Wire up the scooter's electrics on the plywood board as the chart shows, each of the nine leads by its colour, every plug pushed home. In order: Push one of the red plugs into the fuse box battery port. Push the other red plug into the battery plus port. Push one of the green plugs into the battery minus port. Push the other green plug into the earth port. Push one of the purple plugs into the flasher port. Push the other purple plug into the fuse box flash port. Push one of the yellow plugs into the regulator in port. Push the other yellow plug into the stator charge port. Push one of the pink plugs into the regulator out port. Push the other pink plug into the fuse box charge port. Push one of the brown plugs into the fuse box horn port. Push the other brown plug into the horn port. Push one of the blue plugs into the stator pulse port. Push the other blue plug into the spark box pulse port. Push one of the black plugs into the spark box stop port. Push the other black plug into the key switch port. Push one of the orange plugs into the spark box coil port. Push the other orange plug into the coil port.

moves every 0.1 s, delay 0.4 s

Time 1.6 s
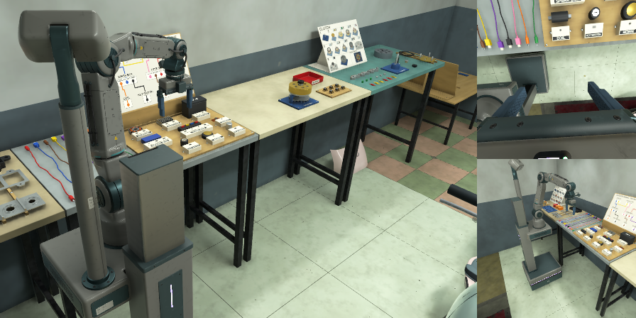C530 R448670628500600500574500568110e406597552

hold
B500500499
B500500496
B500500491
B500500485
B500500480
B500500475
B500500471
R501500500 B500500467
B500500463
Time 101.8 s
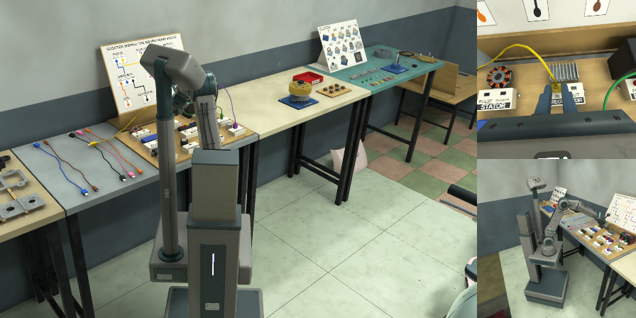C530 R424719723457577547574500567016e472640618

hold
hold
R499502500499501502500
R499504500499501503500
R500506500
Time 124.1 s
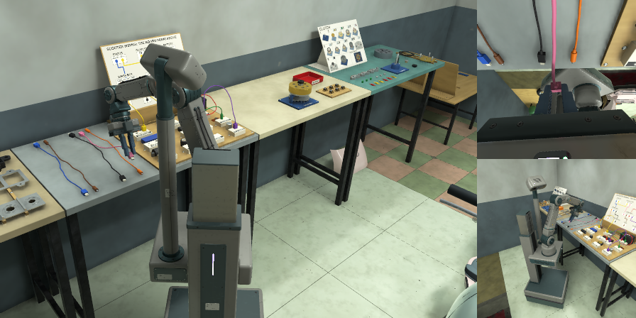C530 R405706620517591463573513567017e466634593

R519444537510502498500
R525458550510502499500
R529475560511501501500
R531489566512501503500
R532500568513500506500
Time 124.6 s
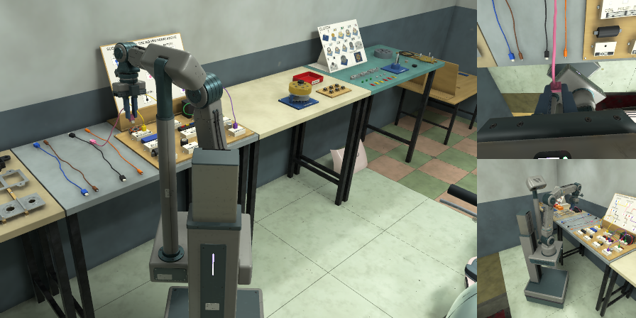C530 R409671629504599483574508567017e476631588

R533506568514500508500
R533513567515500511500
R532519566516500512500
R530528564517500512500
R528536560517499512500
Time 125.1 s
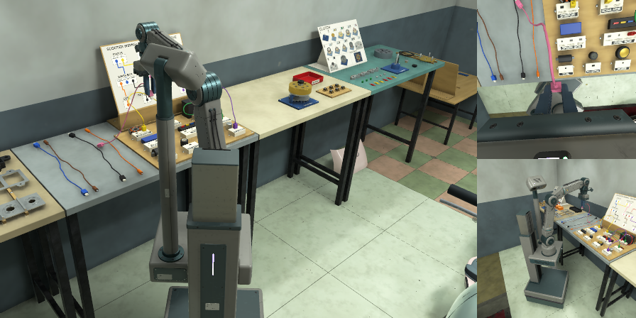C530 R424665661495600503575501567017e477631592

R526545555517499513500
R524552550516500512500
R521557546515500511500
R517561543513500510500
R513564540510500508500e487508530
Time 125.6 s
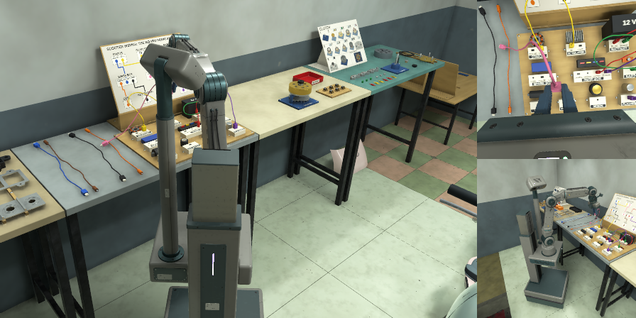C530 R437679692473592529574500568017e482631592

R506564536507501506500
R491556535504501504500
R480544534502501503500
R473529532501500501500
R475516528
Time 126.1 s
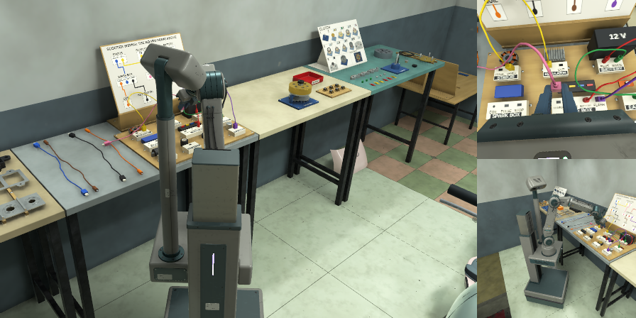C530 R443709714458578546574499568017e478634604

R481508521
R488505513
R494502506
hold
hold
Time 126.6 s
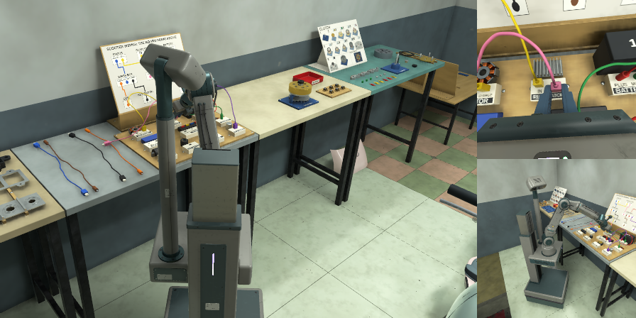C530 R432722728457577548574500567017e470642620

hold
hold
hold
R501502500
R502505500499499500500
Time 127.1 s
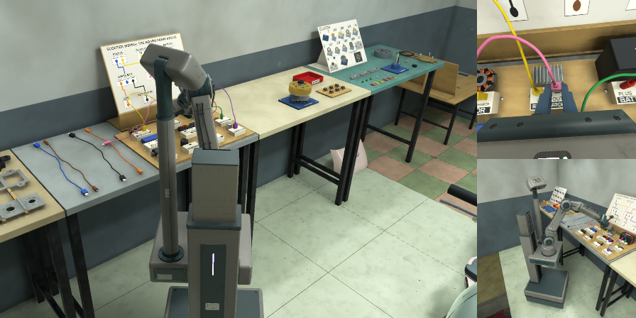C530 R431722730457577548574500567017e469643622

R501506500
R500505500
R500505499
R501505500
R500505500
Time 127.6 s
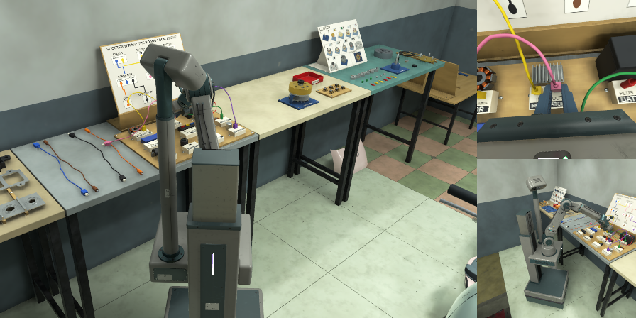C530 R431724730457577547574500568017e469643623

R500505500
hold
hold
hold
R500506500
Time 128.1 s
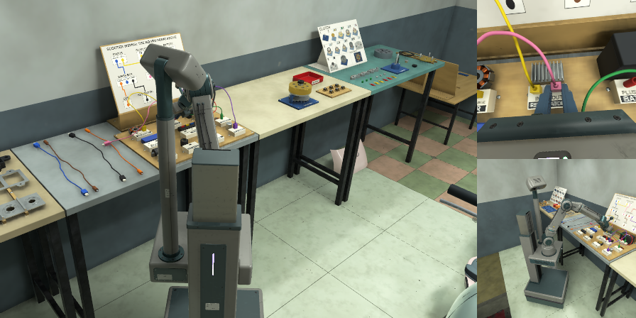C530 R431725730456576547574500568017e470643623

R500509500
R500511500
R500512500
R500512500
hold
R500506500
R500503500
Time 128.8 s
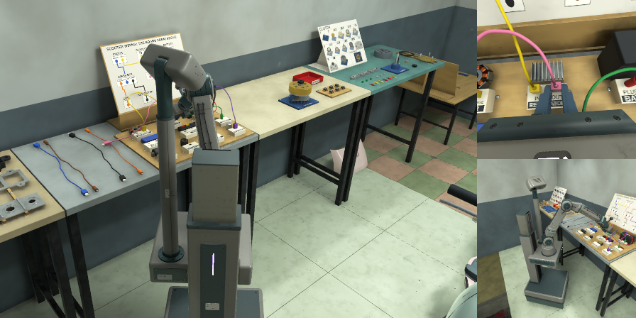C530 R431726730456576548574500568017e470643624

R500500500
R500499500
R500498500
hold
hold
